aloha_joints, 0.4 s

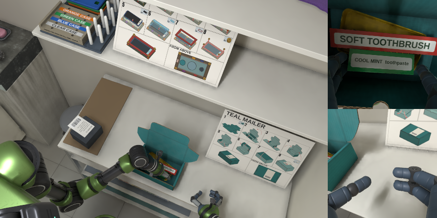R joints 19 8 94 72 -109 25, 587 -177 82, 65 60 -47, 68 -73 0, 34, tips 0 -26 129, 12 24 130, -12 25 130. L joints -17 1 114 26 -82 129, 494 59 33, 15 6 -99, 36 -93 0, 122, tips 0 70 145, 12 -69 146, -12 -69 146. Torso joints 599. Base. Camera 173 -233 1407, 38 33 -87, 72 -69 5
[-0.300, 0.013, 1.986, 0.445, -1.435, 2.245, 0.97, 0.000, 0.070, 0.145, 0.012, -0.069, 0.146, -0.012, -0.069, 0.146, 0.334, 0.142, 1.634, 1.248, -1.896, 0.431, 0.27, 0.000, -0.026, 0.129, 0.012, 0.024, 0.130, -0.012, 0.025, 0.130, 0.599, 0.000, 0.000, 0.000]

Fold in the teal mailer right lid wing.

[-0.300, 0.064, 2.083, 0.441, -1.569, 2.308, 0.97, 0.000, 0.071, 0.145, 0.012, -0.069, 0.146, -0.012, -0.069, 0.146, 0.334, 0.142, 1.634, 1.248, -1.896, 0.431, 0.27, 0.000, -0.026, 0.129, 0.012, 0.025, 0.130, -0.012, 0.025, 0.130, 0.599, 0.000, 0.000, 0.000]
